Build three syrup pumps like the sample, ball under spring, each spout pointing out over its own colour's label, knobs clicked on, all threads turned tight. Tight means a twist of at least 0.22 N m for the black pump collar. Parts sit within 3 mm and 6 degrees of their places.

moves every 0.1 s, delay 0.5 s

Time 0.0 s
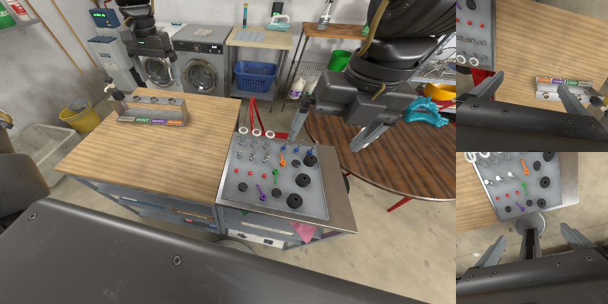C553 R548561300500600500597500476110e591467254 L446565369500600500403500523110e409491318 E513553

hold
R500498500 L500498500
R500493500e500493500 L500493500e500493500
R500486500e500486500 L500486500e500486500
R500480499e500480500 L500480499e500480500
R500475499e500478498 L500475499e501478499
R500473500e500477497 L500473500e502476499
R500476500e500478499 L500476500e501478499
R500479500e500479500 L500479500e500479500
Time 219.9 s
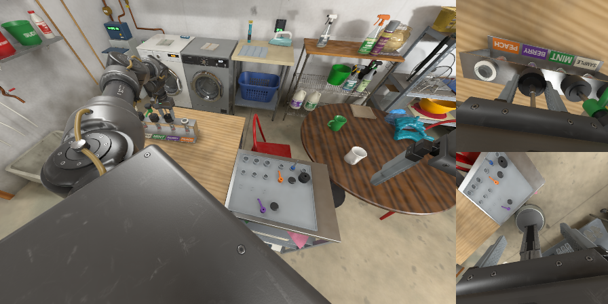C553 R575562269500600500574500433110e592467208 L413650425500600500407500537050e421558366 E542553

L500500499500560500500e499499499
L500500499500559500500e500502499
L500500499500560500500
L500500499500560500500e499500499
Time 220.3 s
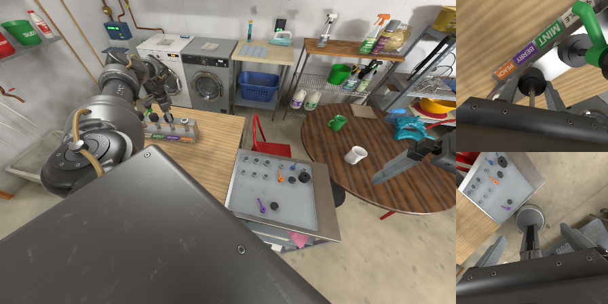C553 R575561269500600500574500433110e592467208 L413650425500600500468500595050e421558366 E542553

L500500499500560500500
L500500499500561500500e499501500
L500500499500561500500
L500500500500560500500e501502500
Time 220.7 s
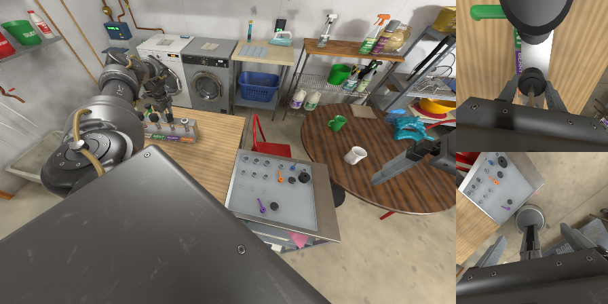C553 R575562269500600500574500433110e592467208 L413650424500600500552500585050e421558366 E542553

L500500500500559500500
L500500500500560500500e501502500
L500500500500560500500
L500500500500560500500e500500500
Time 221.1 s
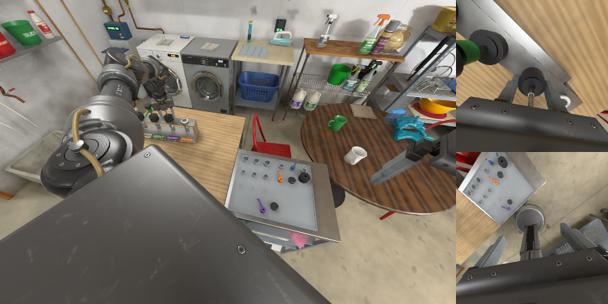C553 R575562269500600500574500433110e592467208 L413651424500600500599500514050e420558366 E542553

L500500500500560500500
L500500500500557500510
L500500500500537500500
hold
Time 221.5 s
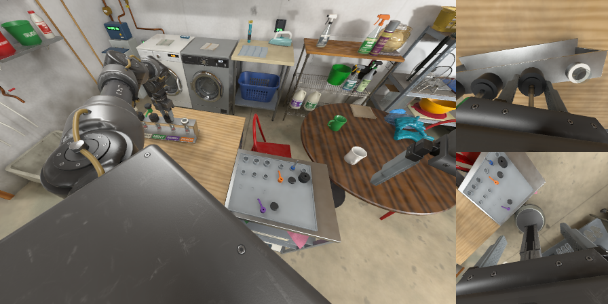C553 R575562269500600500574500433110e592467208 L413651425500600500575500433050e420558366 E542553

L500500500500502500500
hold
hold
L500499500500476500500
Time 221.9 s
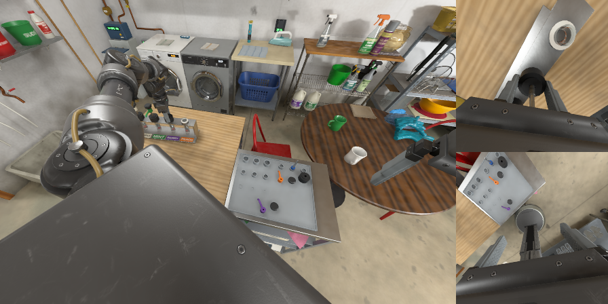C553 R575562269500600500574500433110e592467208 L412651425500600500502500400050e420557366 E542553

L500499500500453500500
L500500499500443500500
L500500499500443500500
L500500500500443500500
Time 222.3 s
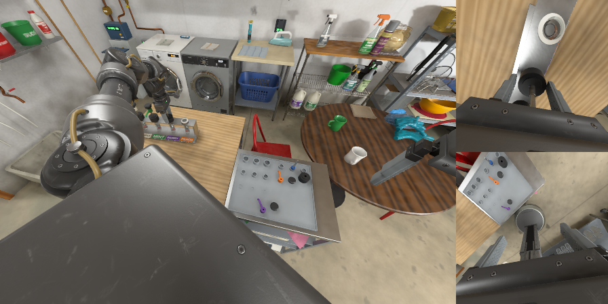C553 R575562269500600500574500433110e592467208 L412651425500600500497500400060e420557366 E542553

L500500500500442500500
L500500499500443500500
L500499499500443500500
L500499500500443500500e506505502
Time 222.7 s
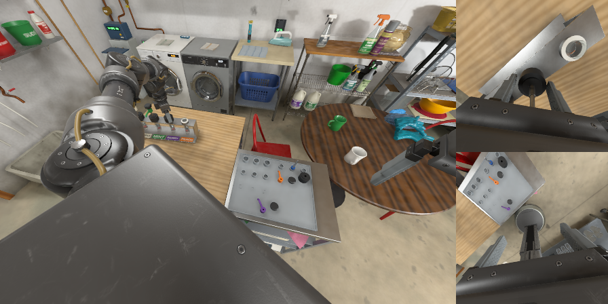C553 R575562269500600500574500433110e592467208 L412651425500600500565500424060e421560366 E542553

L501500500500443500500e503502501
L501500500500442500500e501500500
L500500500500443500500e501500500
L500500500500443500500e501500500
